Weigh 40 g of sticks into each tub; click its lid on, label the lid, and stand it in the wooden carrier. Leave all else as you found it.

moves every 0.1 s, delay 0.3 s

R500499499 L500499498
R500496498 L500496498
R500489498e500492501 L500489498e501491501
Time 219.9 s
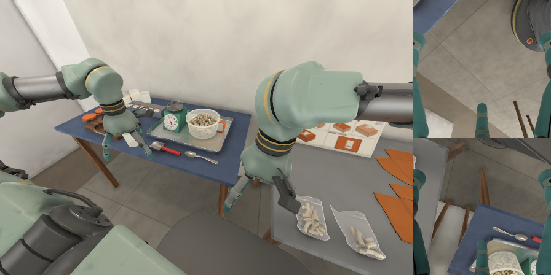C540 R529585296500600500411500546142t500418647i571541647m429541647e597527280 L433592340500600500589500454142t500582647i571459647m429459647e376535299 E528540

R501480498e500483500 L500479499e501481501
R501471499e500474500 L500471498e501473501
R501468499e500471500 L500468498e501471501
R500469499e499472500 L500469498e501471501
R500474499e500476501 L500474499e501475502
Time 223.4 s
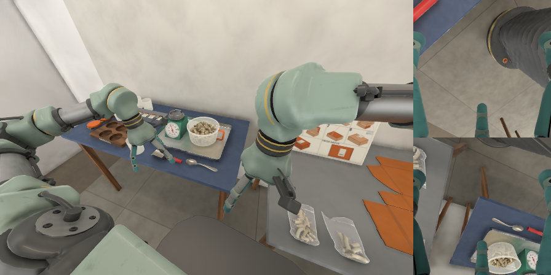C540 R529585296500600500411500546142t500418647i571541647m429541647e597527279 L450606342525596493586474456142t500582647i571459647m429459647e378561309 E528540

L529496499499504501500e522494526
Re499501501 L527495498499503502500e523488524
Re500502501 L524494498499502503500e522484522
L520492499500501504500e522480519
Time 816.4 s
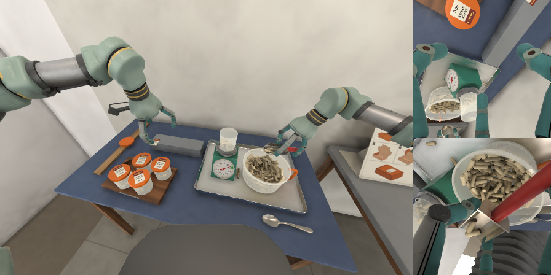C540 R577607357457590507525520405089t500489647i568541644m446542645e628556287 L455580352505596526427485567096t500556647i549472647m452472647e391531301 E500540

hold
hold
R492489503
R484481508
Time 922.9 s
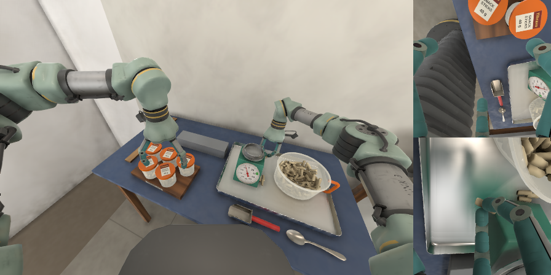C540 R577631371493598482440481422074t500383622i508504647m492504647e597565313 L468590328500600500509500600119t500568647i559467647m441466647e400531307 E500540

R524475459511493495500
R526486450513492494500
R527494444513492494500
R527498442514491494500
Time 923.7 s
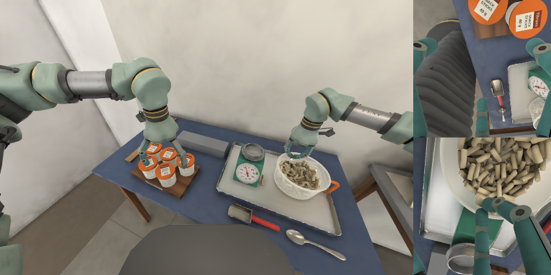C540 R591614351503600502449503414074t500383622i508504647m492504647e625554290 L468590328500600500509500600119t500568647i559467647m441466647e400531307 E500540

R505539487
R501543495
R500535498
R499520498
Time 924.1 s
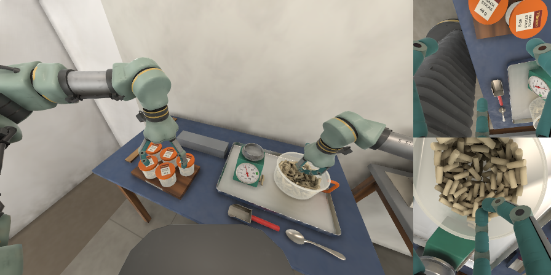C540 R598620337508598516457518411074t500383622i508504647m492504647e637558272 L467590328500600500509500600119t500568647i559467647m441466647e400531308 E500540

hold
hold
R499498499
hold
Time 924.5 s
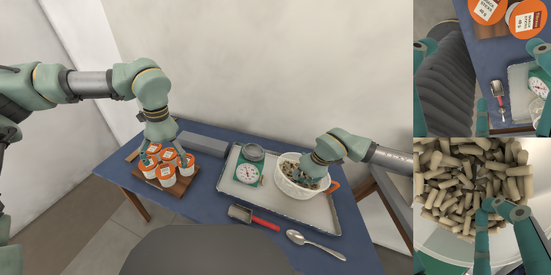C540 R599633336508598516457518411074t500383622i508504647m492504647e637563271 L467590328500600500509500600119t500568647i559467647m441466647e400531307 E500540

hold
hold
R499499500
hold
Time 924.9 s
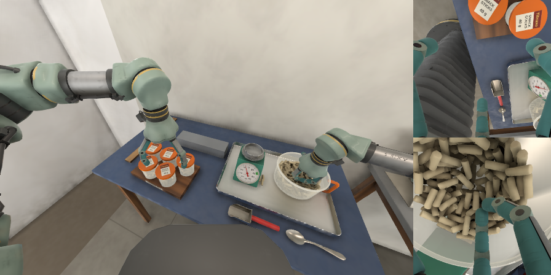C540 R599633336507598516457518411074t500383622i508504647m492504647e637563271 L468590328500600500509500600119t500568647i559467647m441466647e400531307 E500540

hold
R498498500
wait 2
Ri508505500m492505500
hold
Ri508505500m491505500
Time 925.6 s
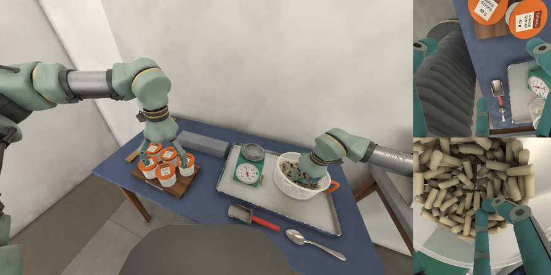C540 R599633336507598516457518411074t500383622i508504647m492504647e637563271 L468590328500600500509500600119t500568647i559467647m441466647e400531307 E500540

Ri506504500m494504500
hold
hold
hold
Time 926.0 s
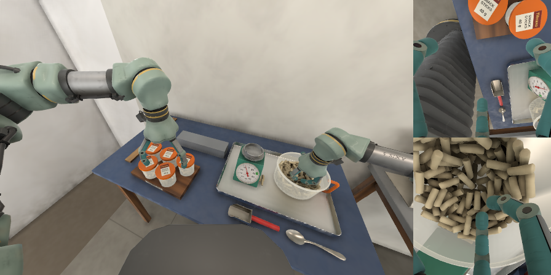C540 R599633336507598516457518411084t500383622i514508647m486508647e637563271 L468590328500600500509500600119t500568647i559467647m441466647e400531307 E500540

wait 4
R500498498
hold
hold
hold
R499487499
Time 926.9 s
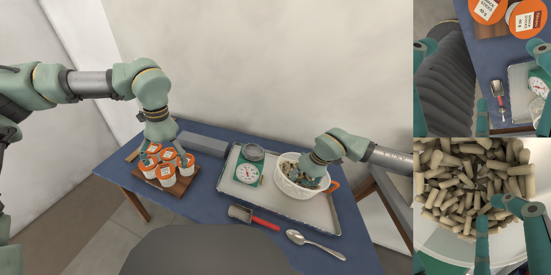C540 R599633336507598516457518411090t500383622i518510647m482511647e637563271 L468590328500600500509500600119t500568647i559467647m441466647e400531307 E500540

R499475499
R498461502
R496454506
R493453517
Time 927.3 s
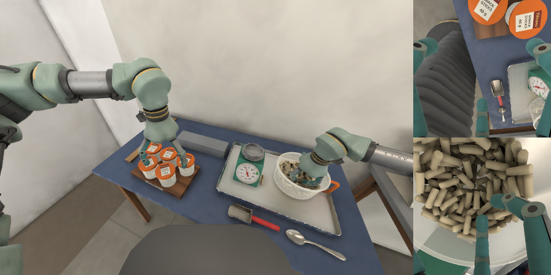C540 R599632336507598516457518411090t500383622i518510647m482511647e637563271 L468590328500600500509500600119t500568647i559467647m441466647e400531307 E500540

R489456528
R488465535
R488474533
R492484522
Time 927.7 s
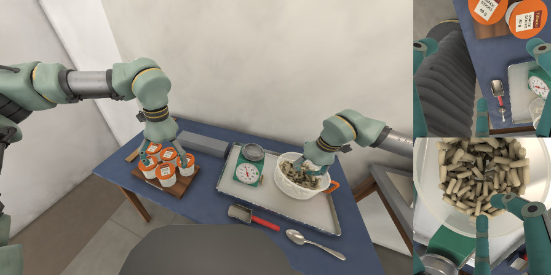C540 R598617339507598516457518411090t500383622i518510647m482511647e636558272 L467590328500600500509500600119t500568647i559467647m441466647e400531308 E500540

R496492510500500499500
hold
hold
hold
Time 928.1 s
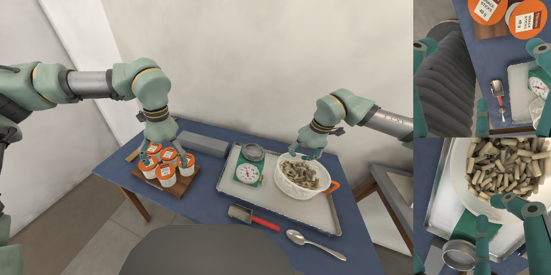C540 R595609349507599516457517411090t500383622i518510647m482511647e631554282 L468590328500600500509500600119t500568647i559467647m441466647e400531307 E500540

R488499489496499502500
R477500479492498504500
R463501466486497506500
R456501459483496507500
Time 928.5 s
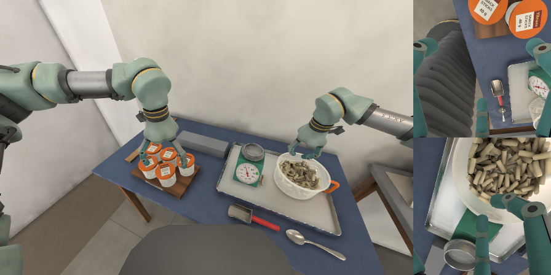C540 R595609350508598516457518411090t500383622i518510647m482511647e630553283 L468590328500600500509500600119t500568647i559467647m441466647e400531307 E500540

R451502455481496507500
R450502454481496508500
R449502454481496508500
R450503455481496508500e486507519
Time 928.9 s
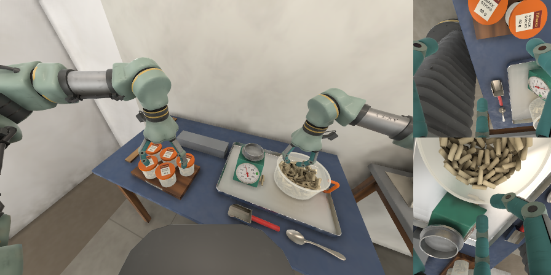C540 R583610338501600500460501408090t500383622i518510647m482511647e629553285 L468590328500600500509500600119t500568647i559467647m441466647e400531307 E500540

R453510457481495508500
R459519462482496508500
R470530471487497506500
R481537482
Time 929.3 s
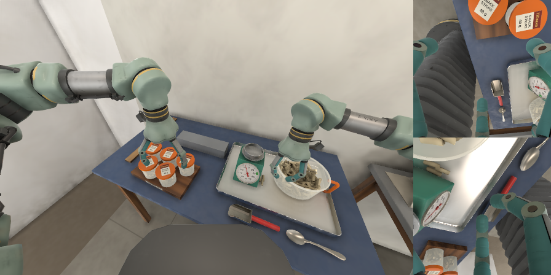C540 R568611324494598481464480409090t500383622i518510647m482511647e625555290 L468590328500600500509500600119t500568647i559467647m441466647e400531307 E500540

R491542491
R497544496
R499542499
R500539499
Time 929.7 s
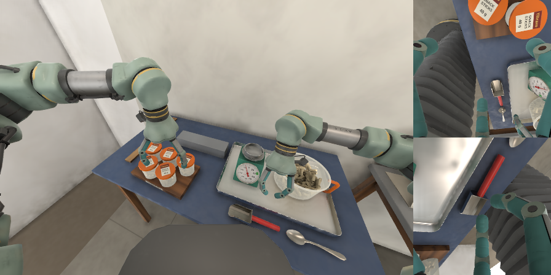C540 R556621313488593464470462412090t500383622i518510647m482511647e622562295 L468590328500600500509500600119t500568647i559467647m441466647e400531307 E500540

R500529499
R500519499
R500510500
R499507499
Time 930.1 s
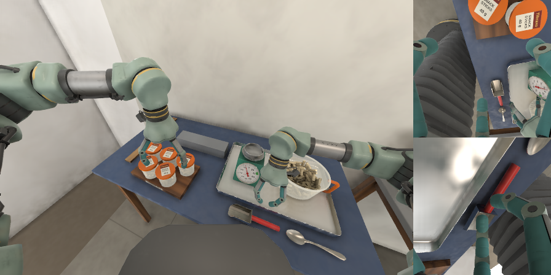C540 R555636313488592464470462412090t500383622i518510647m482511647e621570295 L468590328500600500509500600119t500568647i559467647m441466647e400531307 E500540

hold
R499501498
R499498495500500500500
R497497491499500500500
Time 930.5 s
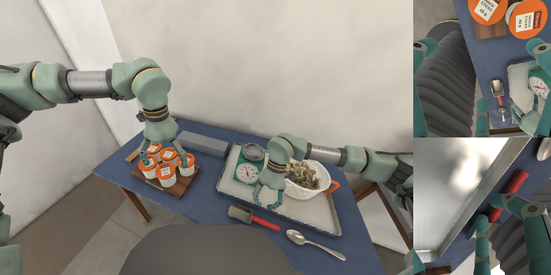C540 R555640313488593464470462412090t500383622i518510647m482511647e620573295 L468590328500600500509500600119t500568647i559467647m441466647e400531307 E500540

R496496489498501501500
R495496488497501501500
R496496488497501501500
R495496487
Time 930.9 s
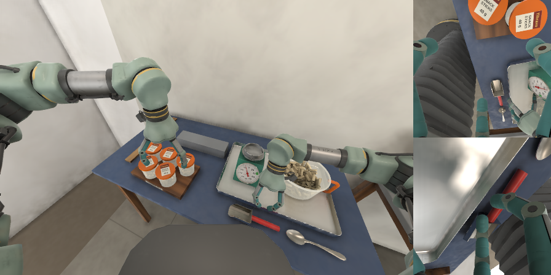C540 R555640311488592464470462413090t500383622i518510647m482511647e620574295 L468590328500600500509500600119t500568647i559467647m441466647e400531307 E500540

R496497487498501501500
R495497487498501501500
R496497488497501501500
R495496488
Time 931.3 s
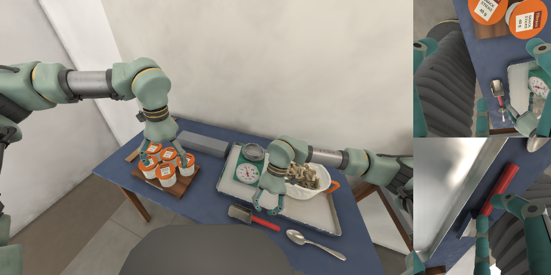C540 R553639307486591461470459414090t500383622i518510647m482511647e621574294 L468590328500600500509500600119t500568647i559467647m441466647e400531307 E500540

R496496488497501501500
R496496487
R496496487497501501500
R496496488
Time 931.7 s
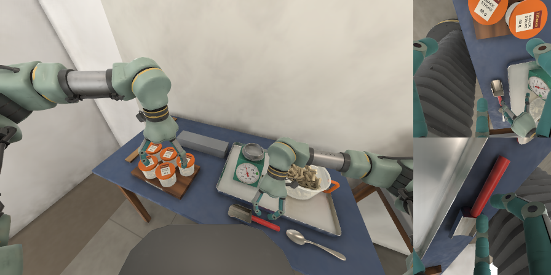C540 R552639303485590459469456416090t500383622i518510647m482511647e621575293 L468590328500600500509500600119t500568647i559467647m441466647e400531307 E500540

R495496488497501501500
R496495488
R497488491
R499481497
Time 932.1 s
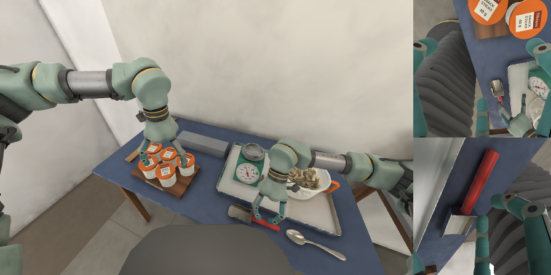C540 R551638299484588456469453417090t500383622i518510647m482511647e622576293 L468590328500600500509500600119t500568647i559467647m441466647e400531307 E500540

R502479507505500498500
R506484517511501495500
R510494527519502492500
R513503534524502490500
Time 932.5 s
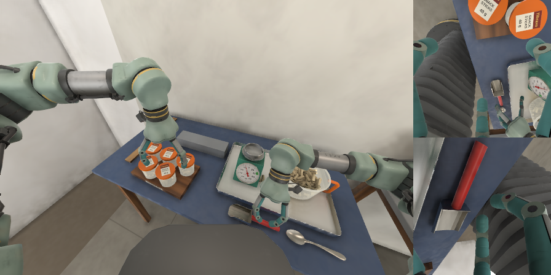C540 R550634297483588455469452418090t500383622i518510647m482511647e622575292 L468590328500600500509500600119t500568647i559467647m441466647e400531307 E500540

R515509539527502489500
R516511541528502488500
R516511541528502488500
R515510538527502489500
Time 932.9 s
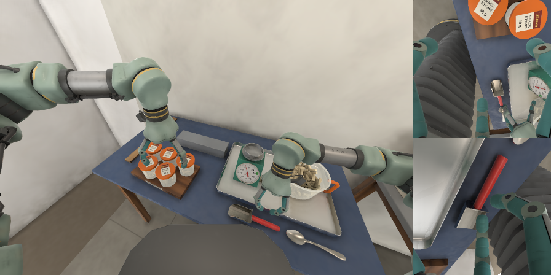C540 R554633307491596475464474411090t500383622i518510647m482511647e623571292 L468590328500600500509500600119t500568647i559467647m441466647e400531307 E500540

R510506527519501492500
R505502514511501496500
hold
R500499499
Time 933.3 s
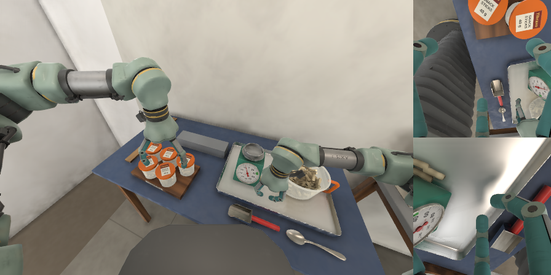C540 R560637322504600507460508409090t500383622i518510647m482511647e623569293 L468590328500600500509500600119t500568647i559467647m441466647e400531307 E500540

hold
hold
hold
R496499491490498503500
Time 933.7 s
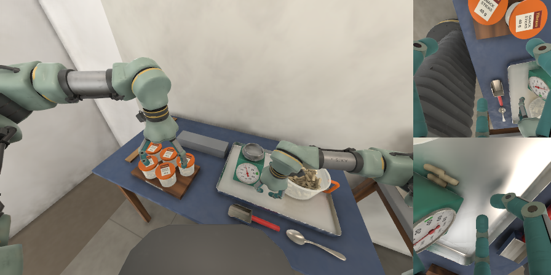C540 R561637324506599513460514410090t500383622i518510647m482511647e623569293 L468590328500600500509500600119t500568647i559467647m441466647e400531307 E500540

R493500483481497507500
R490500479474495510500
R490500479473495511500
R491499481472495511500e494502507
R492499484474496510500
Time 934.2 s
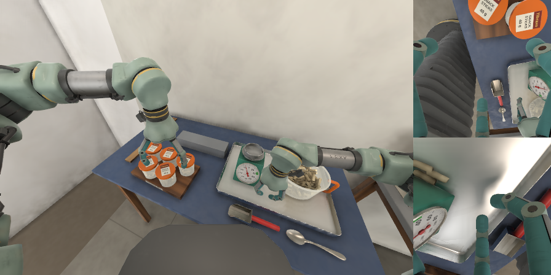C540 R559638321501600500462501408090t500383622i518510647m482511647e623570293 L468590328500600500509500600119t500568647i559467647m441466647e400531307 E500540

R494501489482497507500
R496504493490498504500
R498507496
R499507497
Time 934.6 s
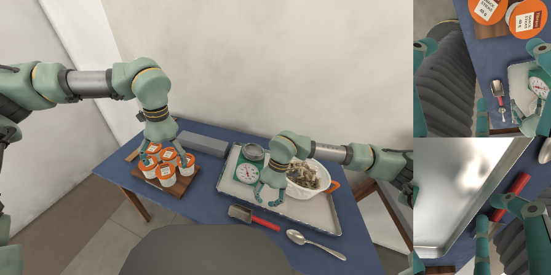C540 R556637314490594469469467411090t500383622i518510647m482511647e621570295 L468590328500600500509500600119t500568647i559467647m441466647e400531307 E500540

R499507498
R500506498
R500504499
R500501498
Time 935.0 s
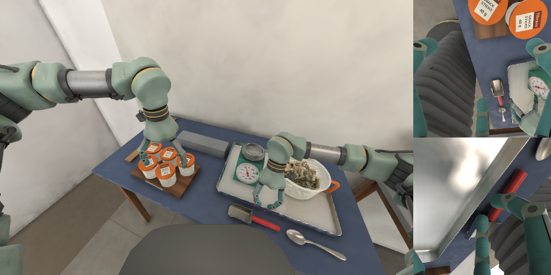C540 R555640313488592463471461413090t500383622i518510647m482511647e620572296 L468590328500600500509500600119t500568647i559467647m441466647e400531307 E500540

R498499495499501500500
R497497491498501501500
R495496488497501501500
R495496486497501501500
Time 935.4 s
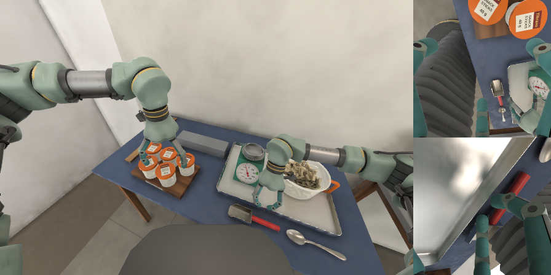C540 R555641312488593464470462412090t500382622i518510647m482511647e620573295 L468590328500600500509500600119t500568647i559467647m441466647e400531307 E500540

R495496486496501501500
R495496486496501501500
R495495487496501502500
R495495487
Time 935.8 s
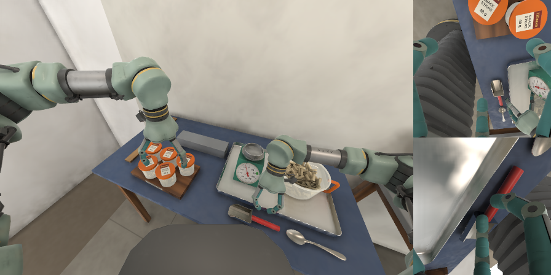C540 R554640309487591462470459414090t500382622i518510647m482511647e620574295 L468590328500600500509500600119t500568647i559467647m441466647e400531307 E500540

R495495487497501501500
R495496487497501501500
R495496487496501501500
R495496487
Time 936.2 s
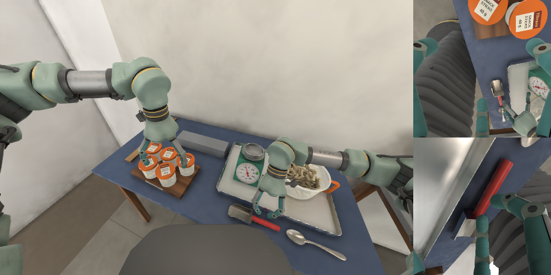C540 R553639304485590458469456416090t500382622i518510647m482511647e621574294 L468590328500600500509500600119t500568647i559467647m441466647e400531307 E500540

R495495487497501501500
R496494487497501501500
R497488491
R499481497500500500500
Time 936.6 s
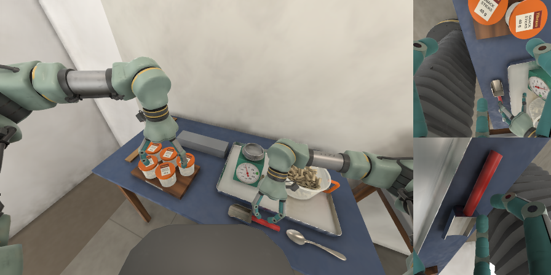C540 R551638300484588455469452418090t500382622i518510647m482511647e621575293 L468590328500600500509500600119t500568647i559467647m441466647e400531307 E500540

R503480508506500498500
R507485518513501495500
R511495528520502492500
R514502535525502490500
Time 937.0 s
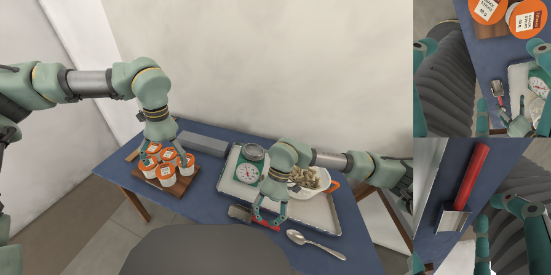C540 R550634298483587453469450419090t500382622i518510647m482511647e622575293 L468590328500600500509500600119t500568647i559467647m441466647e400531307 E500540

R516507539527502489500
R516509540528502488500
R516510540528502488500
R515509538527502488500
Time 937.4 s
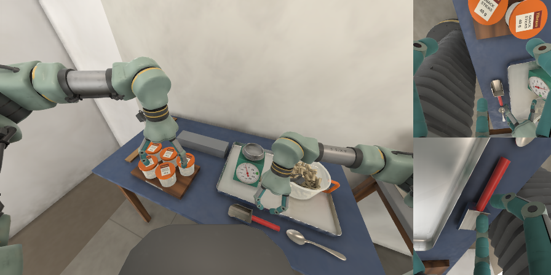C540 R554633308490596475464473411090t500382622i518510647m482511647e623570293 L468590328500600500509500600119t500568647i559467647m441466647e400531307 E500540

R510505526520501492500
R505501513
R501499503
hold
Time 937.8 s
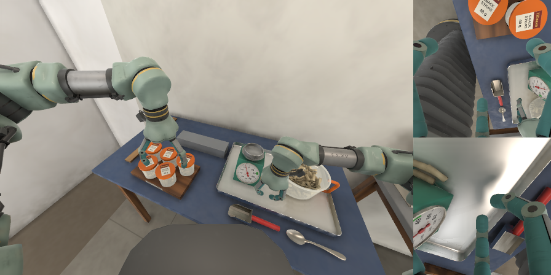C540 R560637323504600506460507409090t500382622i518510647m482511647e623568293 L468590328500600500509500600119t500568647i559467647m441466647e400531307 E500540

hold
R492496501497507507500
R484494504495513515500
R480491507493518521500
R480490509493519523500
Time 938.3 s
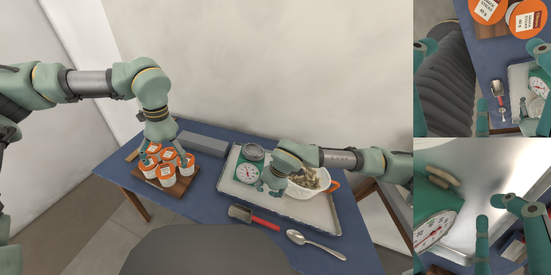C540 R561637325506599512460514409090t500382622i518510647m482511647e623568293 L468590328500600500509500600119t500568647i559467647m441466647e400531307 E500540

R482488510493519523500
R484488511493519523500
R486487513493519523500
R488487514493520523500
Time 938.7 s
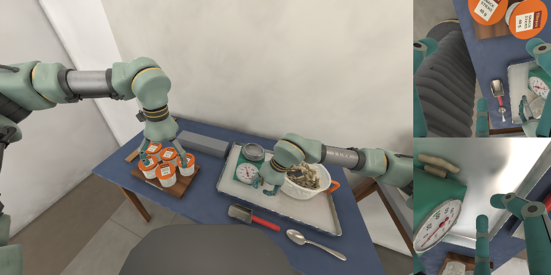C540 R555635327488599506444498417090t500382622i518510647m482511647e624572291 L468590328500600500509500600119t500568647i559467647m441466647e400531307 E500540

R490486515494520523500
R492488515494519523500e507510486
R494496514497516521500e507513484
R494504512500513519500
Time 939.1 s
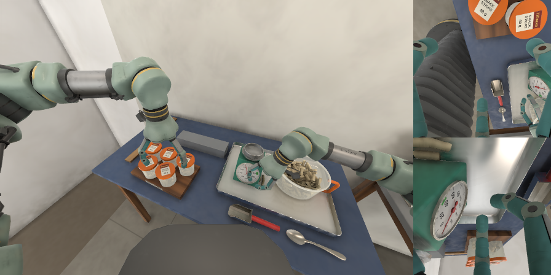C540 R549631332462593503431474433090t500382622i518510647m482511647e627576286 L468590328500600500509500600119t500568647i559467647m441466647e400531307 E500540

R494511509503511517500
R494513509504510515500
R495512506503507511500
R496511503
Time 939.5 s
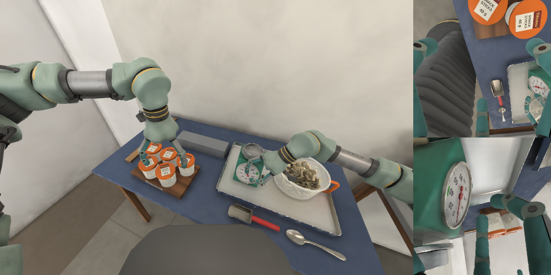C540 R546629337442581509428453449090t500383622i518510647m482511647e629581281 L468590328500600500509500600119t500568647i559467647m441466647e400531307 E500540

R497510500
R497509499
R498506497
R498502496
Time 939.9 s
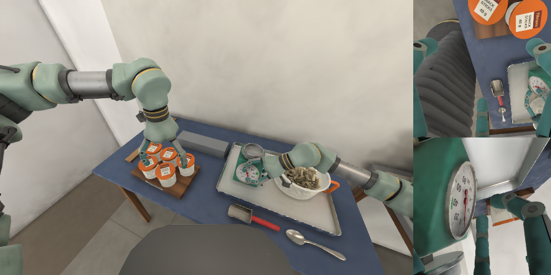C540 R544634340432571517431444454090t500382622i518510647m482511647e630587276 L468590328500600500509500600119t500568647i559467647m441466647e400531307 E500540

R497499493
R496498489500499499500
R495498486499498499500
R494498485
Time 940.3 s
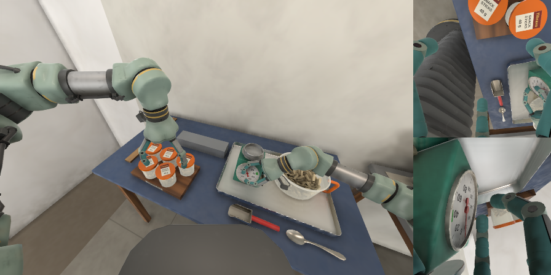C540 R544636339431571517431444454090t500382622i518510647m482511647e630588276 L468590328500600500509500600119t500568647i559467647m441466647e400531307 E500540

R494498485499498500500
R494498485499498500500
R495498485499498500500
R495499484499498500500
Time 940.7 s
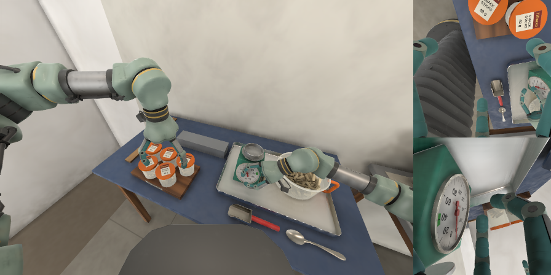C540 R543636336432572515431445453090t500382622i518510647m482511647e631588275 L468590328500600500509500600119t500568647i559467647m441466647e400531307 E500540

R494499485499498500500
R494499485499497500500
R494498485498497500500
R494498485
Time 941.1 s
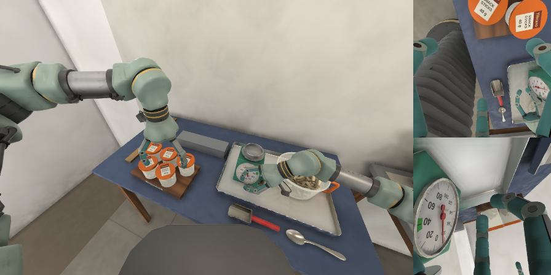C540 R541636331432572513432444452090t500382622i518510647m482511647e631587274 L468590328500600500509500600119t500568647i559467647m441466647e400531307 E500540

R494498485499498501500
R494498485499498501500
R494498485499498500500
R494498485499498500500
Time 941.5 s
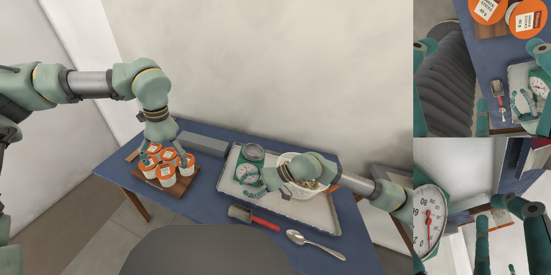C540 R539636326431572510434443451090t500382622i518510647m482511647e632587273 L468590328500600500509500600119t500568647i559467647m441466647e400531307 E500540

R494498485499498500500
R495498486499498500500
R496498489499498500500
R498498493
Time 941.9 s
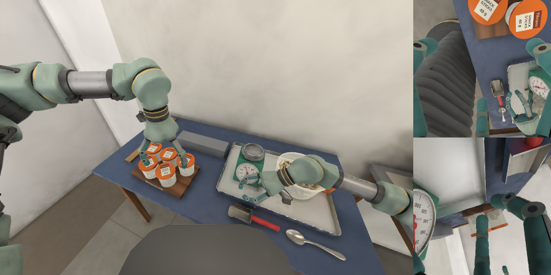C540 R538636321431572508435443450090t500382622i518510647m482511647e632587272 L468590328500600500509500600119t500568647i559467647m441466647e400531307 E500540

R502491497
R505483500
R507476501
R508476502500499499500
